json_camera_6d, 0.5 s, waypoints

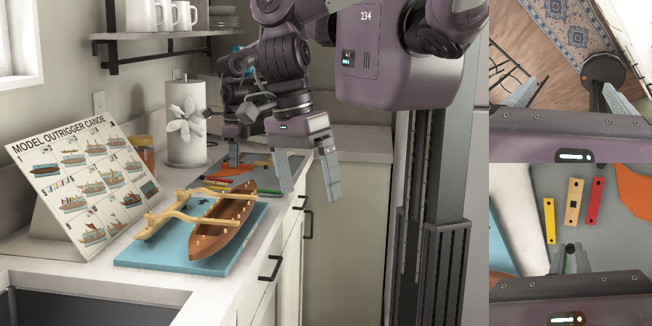R -31 -2 1641, -1 97 24, 25 -23 94, 14. L 102 41 860, 21 96 19, -52 -5 86, 110. Base. Camera 487, 0 -97 -25
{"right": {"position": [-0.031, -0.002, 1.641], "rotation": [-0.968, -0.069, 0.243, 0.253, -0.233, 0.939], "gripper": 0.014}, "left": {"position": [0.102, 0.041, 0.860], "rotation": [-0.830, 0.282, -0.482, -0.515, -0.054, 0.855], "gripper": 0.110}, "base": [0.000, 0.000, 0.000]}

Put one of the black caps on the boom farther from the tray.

{"right": {"position": [-0.051, 0.026, 1.439], "rotation": [-0.970, -0.062, 0.233, 0.241, -0.241, 0.940], "gripper": 0.000}, "left": {"position": [0.100, 0.042, 0.859], "rotation": [-0.830, 0.283, -0.481, -0.515, -0.055, 0.855], "gripper": 0.110}, "base": [0.000, 0.000, 0.000]}
